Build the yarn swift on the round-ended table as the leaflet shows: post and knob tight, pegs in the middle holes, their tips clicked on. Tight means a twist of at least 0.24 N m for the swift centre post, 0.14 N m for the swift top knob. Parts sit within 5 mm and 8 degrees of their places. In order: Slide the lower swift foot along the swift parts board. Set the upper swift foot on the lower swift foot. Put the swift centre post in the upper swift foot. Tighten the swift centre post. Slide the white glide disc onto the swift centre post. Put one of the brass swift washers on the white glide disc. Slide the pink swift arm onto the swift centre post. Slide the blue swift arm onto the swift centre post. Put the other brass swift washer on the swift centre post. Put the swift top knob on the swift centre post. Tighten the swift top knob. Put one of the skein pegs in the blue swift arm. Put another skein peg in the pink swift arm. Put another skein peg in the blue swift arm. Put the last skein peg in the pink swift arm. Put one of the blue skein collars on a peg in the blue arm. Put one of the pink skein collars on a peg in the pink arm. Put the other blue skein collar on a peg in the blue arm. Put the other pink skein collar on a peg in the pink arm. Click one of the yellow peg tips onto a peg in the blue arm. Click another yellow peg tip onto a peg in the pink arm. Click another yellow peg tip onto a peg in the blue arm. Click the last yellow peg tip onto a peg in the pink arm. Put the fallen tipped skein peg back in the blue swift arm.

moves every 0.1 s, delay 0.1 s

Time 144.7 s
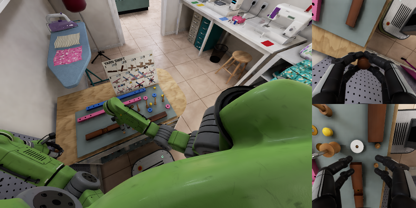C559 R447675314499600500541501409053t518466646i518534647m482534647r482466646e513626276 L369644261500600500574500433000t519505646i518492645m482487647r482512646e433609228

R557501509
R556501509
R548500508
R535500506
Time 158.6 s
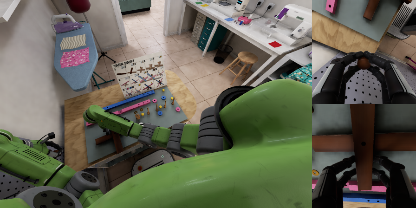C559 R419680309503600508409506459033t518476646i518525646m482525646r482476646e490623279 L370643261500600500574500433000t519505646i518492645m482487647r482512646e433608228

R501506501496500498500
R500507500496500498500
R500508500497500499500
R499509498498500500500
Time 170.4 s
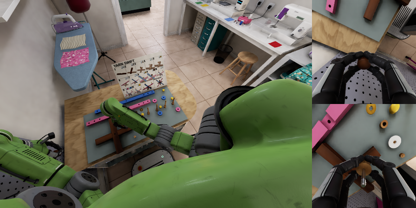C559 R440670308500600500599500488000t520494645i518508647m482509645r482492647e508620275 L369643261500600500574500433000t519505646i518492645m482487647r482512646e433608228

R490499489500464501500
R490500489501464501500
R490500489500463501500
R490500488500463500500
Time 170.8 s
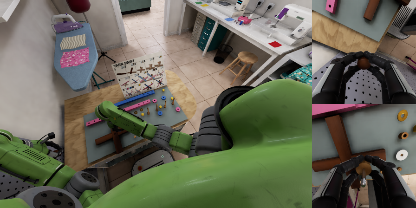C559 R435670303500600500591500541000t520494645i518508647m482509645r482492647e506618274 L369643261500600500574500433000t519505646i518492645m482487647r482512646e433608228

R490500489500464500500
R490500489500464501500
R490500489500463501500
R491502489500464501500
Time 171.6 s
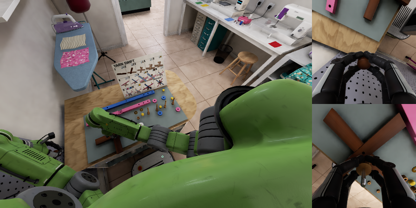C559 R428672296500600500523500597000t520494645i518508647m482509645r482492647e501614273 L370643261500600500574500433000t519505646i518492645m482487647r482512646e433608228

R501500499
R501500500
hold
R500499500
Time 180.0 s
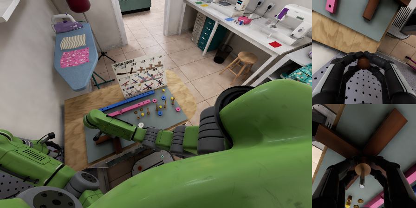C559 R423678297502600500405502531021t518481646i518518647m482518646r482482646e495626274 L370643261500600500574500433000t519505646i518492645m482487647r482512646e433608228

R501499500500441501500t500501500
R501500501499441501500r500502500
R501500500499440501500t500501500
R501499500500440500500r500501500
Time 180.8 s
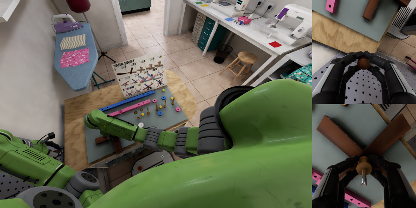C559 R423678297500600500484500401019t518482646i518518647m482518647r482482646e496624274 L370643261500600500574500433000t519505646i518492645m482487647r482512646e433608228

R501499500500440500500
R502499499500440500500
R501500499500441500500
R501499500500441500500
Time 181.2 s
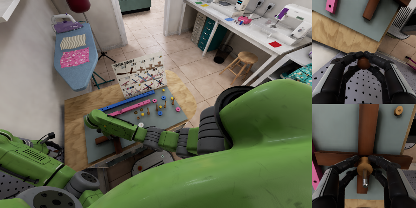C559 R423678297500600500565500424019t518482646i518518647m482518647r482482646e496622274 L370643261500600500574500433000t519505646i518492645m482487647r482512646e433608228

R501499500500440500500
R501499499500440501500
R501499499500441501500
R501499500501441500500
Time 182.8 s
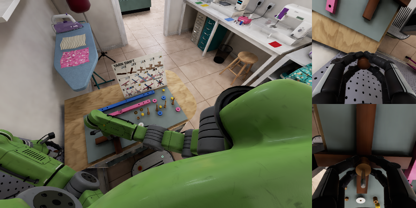C559 R423678297500600500455500589019t518482646i518518647m482518647r482482646e497615274 L370643261500600500574500433000t519505646i518492645m482487647r482512646e433608228

hold
hold
Rt500505500i500495500m500495500r500505500
hold
Rt500505500i500495500m500495500r500505500
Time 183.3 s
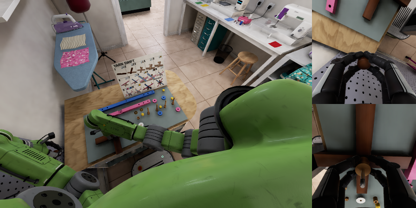C559 R423678297500600500455500589013t518486647i518514647m482514647r482485647e497615274 L370643261500600500574500433000t519505646i518492645m482487647r482512646e433608228

Rt500505500i500495500m500495500r500499500
Rt500505500i500495500m500495500r500499500
R501500500500504500500t500506500i500495500m500495500
R501500500500524500500t500506500i500495500m500499500e499495501
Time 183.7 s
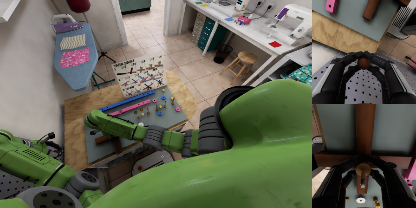C559 R423678297500600500457500590004t519490648i518509647m482510647r482485647e497615274 L370643261500600500574500433000t519505646i518492645m482487647r482512646e433608228

R501500500500546500500t500503499i500498499m500497499r500502499
R502501500500557500500t500505497i500495497m500492497r500507498
R502501500500559500500t500507495i500491495m500487494r500512495
R502500500500560500500t500509496i500488495m500485493r500514495
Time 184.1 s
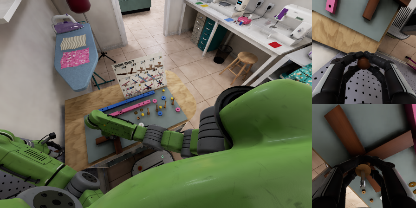C559 R423679297501600500529500596000t519493646i518506645m482509647r482487646e497616274 L370644261500600500574500433000t519505646i518492645m482487647r482512646e433609228

R502500500500560501500t499508496i500489495
R501499499500560501500
R501500499500559500500
R501500499500559500500
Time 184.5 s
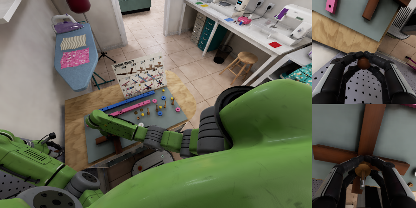C559 R423679297500600499592500540000t519494646i518506645m482509647r482487646e497619274 L369644261500600500574500433000t519505646i518492645m482487647r482512646e433609228

R501500499500560500500
R501500499500560500500
R501500499500560499500
R501500499500559499500
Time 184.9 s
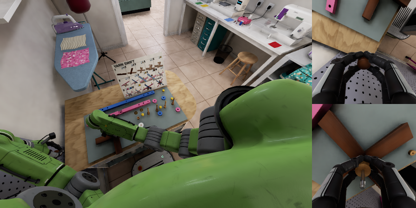C559 R424679296500600499590500456000t519494646i518506645m482509647r482487646e497622274 L369644261500600500574500433000t519505646i518492645m482487647r482512646e433609228

R501500500500559500500
R501500500500560500500
R500500500500560500500
R500500500500560500500
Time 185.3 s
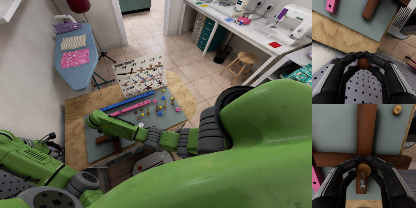C559 R423680296500600499525499403000t519494646i518506645m482509647r482487646e497624274 L370644261500600500574500433000t519505646i518492645m482487647r482512646e433609228

R500500500500559500500
R501500500500559500500
R501500500500559500500
R501500500499560500500
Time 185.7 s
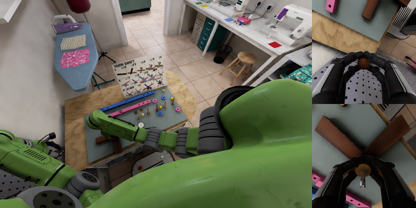C559 R423680296499600500443499418000t519494646i518506645m482509647r482487646e497626274 L370644261500600500574500433000t519505646i518492645m482487647r482512646e433609228

R501500500499560500500
R501500500500560499500
R501500500500560499500
R501500500500560500500
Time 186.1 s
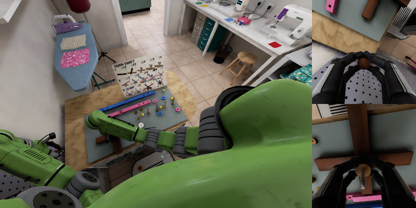C559 R423680296500600500401500490000t519494646i518506645m482509647r482487646e496627274 L370644261500600500574500433000t519505646i518492645m482487647r482512646e433609228

R502500500500559501500
R502500500500559500500
R502500500499556500500
R501500499499536500500
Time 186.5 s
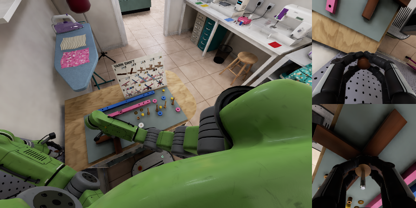C559 R423680297500600500426500568000t519494645i518506645m482509647r482487646e496628274 L370644261500600500574500433000t519505646i518492645m482487647r482512646e434609228

R501500499500514500500
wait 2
Rr500512495
Rt500502498i500495497m500491495r500508496
Rt500495500i500504500m500501499r500501499
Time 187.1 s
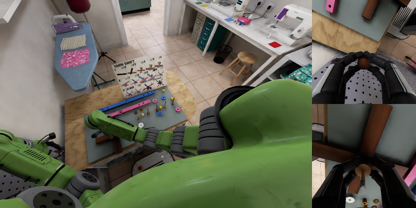C559 R423680297500600500435500576000t519494645i518506645m482509647r482487646e496628274 L370644261500600500574500433000t519505646i518492645m482487647r482512646e433609228

R501500499500496501500t500489501i500511501m500508500r500496500
R501499498500476501500i500512502m500509501r500495501
R501498498500454501500t499492501i500510501m500508500r500495501
R501499499500442500500t499497501i500504501m500504500
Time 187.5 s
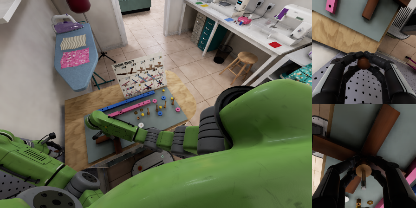C559 R423680296499600500414499551018t519483646i518517647m482517647r482483646e497628274 L370644261500600500574500433000t519505646i518492645m482487647r482512646e433609228

R502499500500441500500i500501500m500501500r500499500
R502499500500441500500t500501500i500499500
R502499499500441500500m500499500
R502500499501440500500
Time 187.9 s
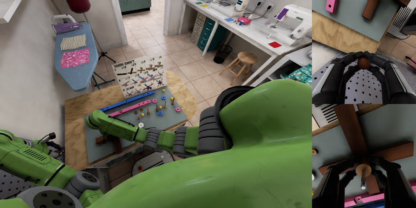C559 R423680296499600500405499468020t518482647i518518647m482518647r482482646e497627274 L370644261500600500574500433000t519505646i518492645m482487647r482512646e433609228

R502500500501440500500
R501499500500440500500
R501499500500441500500
R501499499500441500500
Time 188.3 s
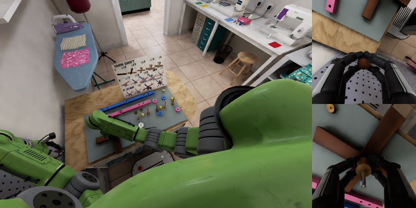C559 R423680296500600500463500407019t518483647i518518647m482518647r482482646e497625274 L370644261500600500574500433000t519505646i518492645m482487647r482512646e433609228

R501499499501441500500
R501499500501440500500
R501499500500440500500
R501499500500441500500
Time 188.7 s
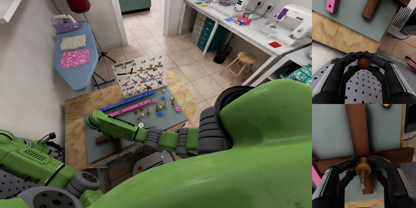C559 R423680296500600500547500411019t518483647i518518647m482518647r482482646e497624274 L370644261500600500574500433000t519505646i518492645m482487647r482512646e433609228

R501499499500441501500
R501499499500440501500
R501499500501440500500
R501499500501441500500
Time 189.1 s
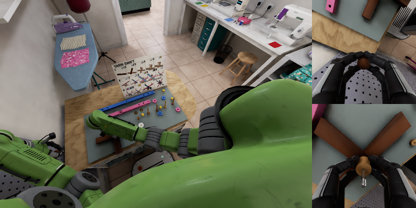C559 R423679296500600500597500478019t518483647i518518647m482518647r482482646e497622274 L370644261500600500574500433000t519505646i518492645m482487647r482512646e433609228

R501499500500441500500
R501499500500441501500
R501499499500440501500
R502500499501440500500
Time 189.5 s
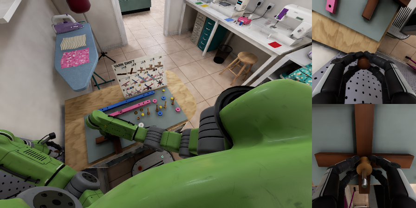C559 R423679296499600500580501559019t518483647i518518647m482518647r482482646e498620274 L370644261500600500574500433000t519505646i518492645m482487647r482512646e433609228

R502500500501440500500
R501499500500441500500
R500498500500441500500
R501499499500441501500
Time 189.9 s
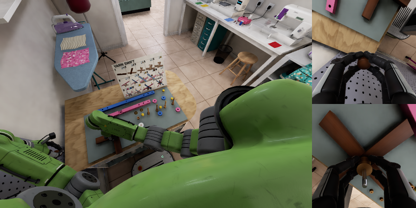C559 R423679296500600500507500600019t518483647i518518647m482518647r482482646e497617274 L370644261500600500574500433000t519505646i518492645m482487647r482512646e433609228

R502500499500445501500
R502500500500464500500
hold
R500499500500498500500
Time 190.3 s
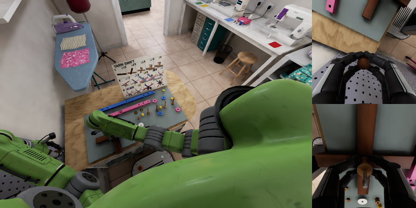C559 R423680296500600500455500590019t518483647i518518647m482518647r482482646e498616274 L370644261500600500574500433000t519505646i518492645m482487647r482512646e433609228

hold
Rt500503500i500497500m500497500r500502500
Rt500505500i500495500m500495500r500505500
Rt500505500i500495500m500495500
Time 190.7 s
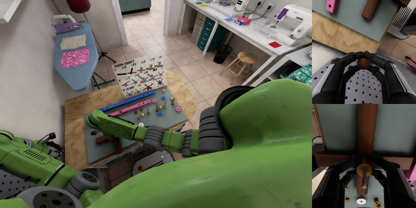C559 R423679296500600500456500590014t518485647i518515647m482515647r482484646e497616274 L370644261500600500574500433000t519505646i518492645m482487647r482512646e433609228

Rt500505500i500495500m500495500r500505500
Rt500505500i500495500m500498500r500505500
Rt500505500i500495500m500500499r500505500
R501499499500504500500t500501499i500498499m500497499r500501499
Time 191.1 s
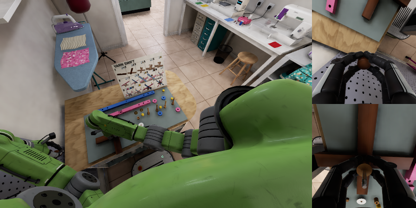C559 R423679296500600500456500590004t518491647i518511647m482513647r482489647e497616274 L370644261500600500574500433000t519505646i518492645m482487647r482512646e433609228

R501500499500524500500t500504498i500493497m500492497r500506497
R501500499500546500500t500507496i500489494m500487495r500510495
R501500500500557501500t500509496i500487494m500485494r500512495
R501500500500559501500
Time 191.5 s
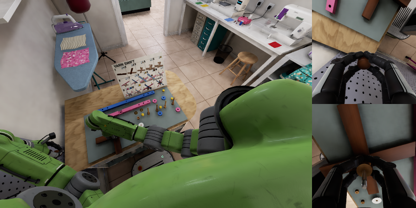C559 R423680296499600500509500600000t519493645i518509646m482511646r482490646e498618274 L370644261500600500574500433000t519505646i518492645m482487647r482512646e433609228

R500500500500560500500
R500500500500560500500
R500500500501560500500
R500500500501559500500r500513495
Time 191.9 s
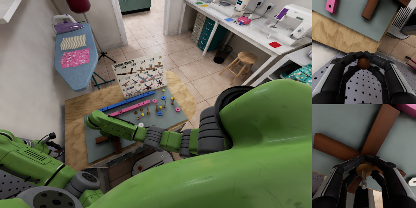C559 R423680296500600500582500558000t519495645i518508646m482511646r482490646e497620274 L369644261500600500574500433000t519505646i518492645m482487647r482512646e433609228

R500500500500559501500
R501500500500559501500
R501500500500560500500
R501500500501560500500
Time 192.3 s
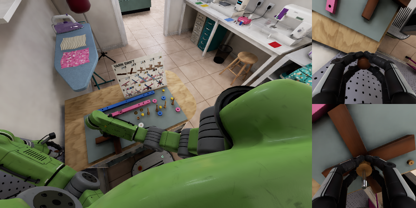C559 R423680296500600500597500476000t519495645i518508646m482511646r482490646e497622274 L369644261500600500574500433000t519505646i518492645m482487647r482512646e433609228

R501500500501560500500
R501500501500559500500
R501500501500559500500
R501500501501560500500
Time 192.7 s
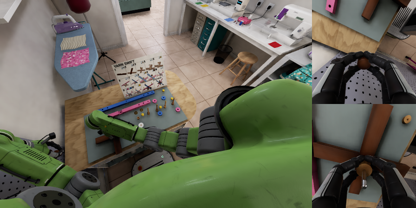C559 R423680297500600500545500411000t519495645i518509646m482511646r482490646e496624274 L369644261500600500574500433000t519505646i518492645m482487647r482512646e433609228

R502500500501560500500
R502500500500560500500
R502500500500559500500
R502500500500559500500
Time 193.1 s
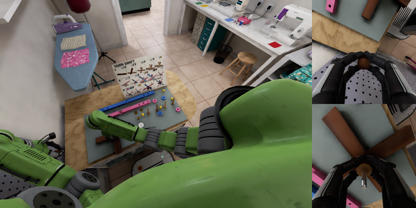C559 R423680297500600500461500408000t519495645i518508646m482511646r482490646e497626274 L370644261500600500574500433000t519505646i518492645m482487647r482512646e433609228

R502500500500560500500
R502500500500560500500
R502500500500560500500
R502500499499559500500
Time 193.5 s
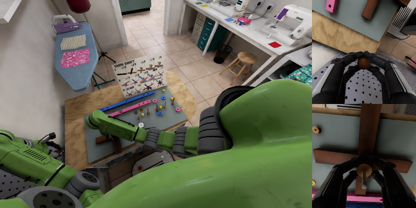C559 R423680297500600500405500469000t519495645i518508646m482511646r482490646e497627274 L370644261500600500574500433000t519505646i518492645m482487647r482512646e433609228

R502500499499559500500
R502500499500560500500
R502500499500560500500
R501500499500556501500
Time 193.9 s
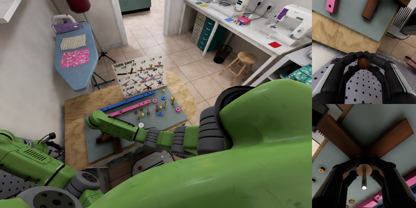C559 R423680296500600500415500552000t519495645i518509646m482511646r482490646e497628274 L370644261500600500574500433000t519505646i518492645m482487647r482512646e434609228

R501500499500536501500
hold
R501500499499502500500
hold
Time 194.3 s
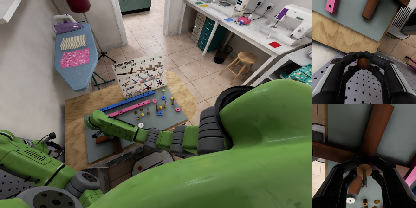C559 R423680296500600500436500577000t519495645i518508646m482511646r482490646e496628274 L370644261500600500574500433000t519505646i518492645m482487647r482512646e433609228

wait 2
Rt499501499i500493496m500491496r500508496
Rt499494501i500502499m500500499r500499499
R502500499500496501500t499489501i500508500m500506500r500493500
R502500499500476501500t499488502i500510501m500507501r500492501
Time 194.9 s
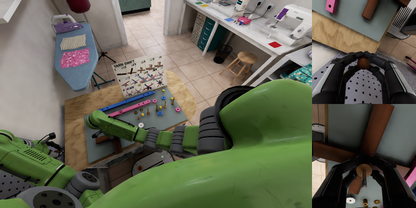C559 R424680296500600500434500575006t519489646i518511645m482512646r482488645e497628274 L370644261500600500574500433000t519505646i518492645m482487647r482512646e433609228

R501499499500454500500t500492501i500509501m500507501r500492501
R501499500500443500500t500497501i500504501r500497501
R501499500501441500500i500501500m500501500
R501499500501440501500t500501500i500499500m500499500
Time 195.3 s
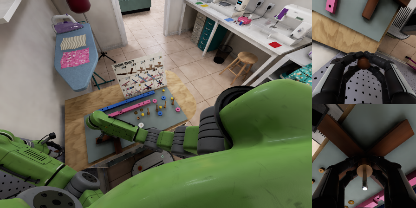C559 R424680296500600500401500511021t518482647i518519647m482519647r482482647e497628274 L370644261500600500574500433000t519505646i518492645m482487647r482512646e433609228

R501499500500440500500r500501500
R501499500500441500500
R501499500500441500500
R501499500501441500500
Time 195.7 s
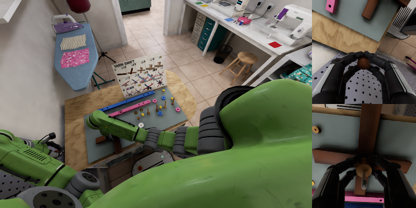C559 R424680296500600500427499432019t518482647i518518646m482518647r482482647e497627274 L370644261500600500574500433000t519505646i518492645m482487647r482512646e433609228

R501499500501440500500
R501499499500440500500
R501499499500440500500
R501499500500441500500
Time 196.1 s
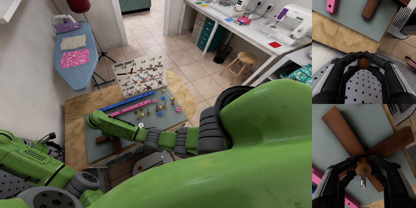C559 R424680296500600500505500400019t518482647i518518646m482518647r482482647e497625274 L370644261500600500574500433000t519505646i518492645m482487647r482512646e433609228

R501499500501441500500
R501499500501441501500
R502499499500440500500
R501499499500440500500
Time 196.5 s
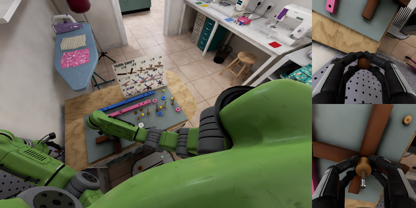C559 R424680296500600500579500438019t518482647i518518646m482518647r482482647e497624274 L370644261500600500574500433000t519505646i518492645m482487647r482512646e433609228

R501499499500441500500
R501499500501441500500
R501499500501440501500
R501499500500440500500
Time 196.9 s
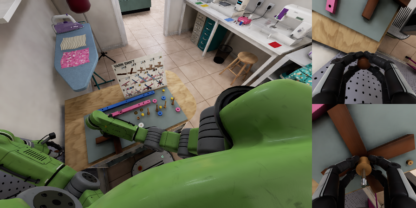C559 R423680296500600500598500520019t518482647i518518646m482518647r482482647e498622274 L370644261500600500574500433000t519505646i518492645m482487647r482512646e433609228

R502499500500441500500
R501499500500441500500
R501499499500441500500
R501499499500441501500
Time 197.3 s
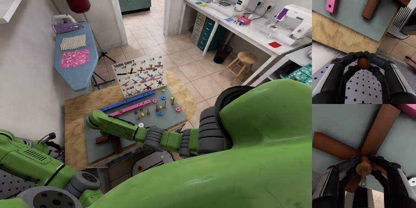C559 R423680296500600500549500587019t518482647i518518646m482518647r482482647e497620274 L370644261500600500574500433000t519505646i518492645m482487647r482512646e433609228

R501499500500441501500
R501499500501440500500
R501499500501444500500
R501500499500465500500
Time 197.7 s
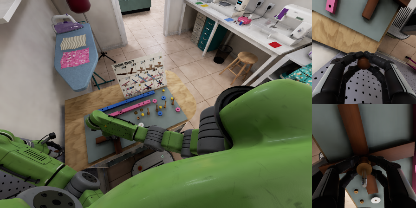C559 R423680296500600500467500594019t518482647i518518646m482518647r482482647e498617274 L370644261500600500574500433000t519505646i518492645m482487647r482512646e433609228

R501499500500486500500
hold
hold
R501499499500501500500t500503500i500498500m500497500r500503500
